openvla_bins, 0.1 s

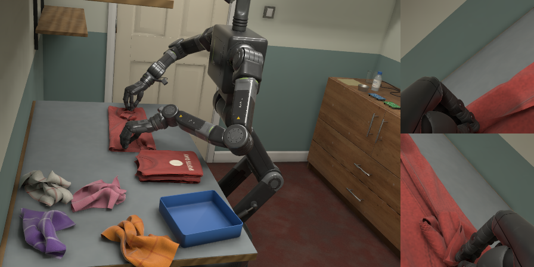R -331 -120 2027, -28 93 24, -68 -1 -73, 0, tips 13 41 123, 22 50 125, 6 52 126, -13 47 122, -27 49 109. L -301 41 1702, -51 82 26, 83 39 40, 0, tips 12 -47 122, 21 -47 124, 2 -51 127, -13 -47 121, -28 -49 110. Base. Camera 784, 13 -91 -40

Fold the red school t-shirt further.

128 127 128 129 128 128 0 126 115 135 129 140 133 128 136 130 128 135 129 127 134 128 129 127 128 128 128 127 0 126 143 136 129 117 132 127 118 131 128 124 128 127 123 128 128 128 128
